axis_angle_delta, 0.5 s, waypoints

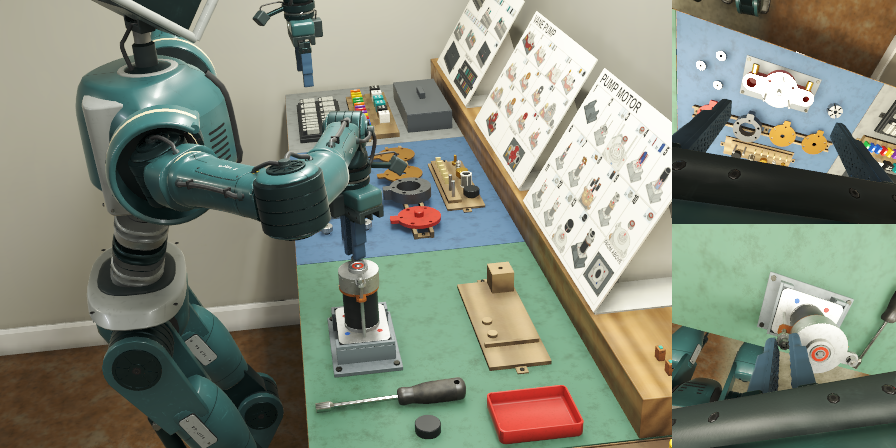R 327 -210 163, 0 0 -100, 43 -90 0, 13. L 327 349 302, 0 0 -100, 0 100 0, 110. Base. Camera 153 -1460 845, 10 89 -45, 98 -15 -8

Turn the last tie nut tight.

right position: 0.1 0.0 0.0; gripper: 0.7
left position: 0.0 0.0 0.0
base: 0.0 0.0 0.0
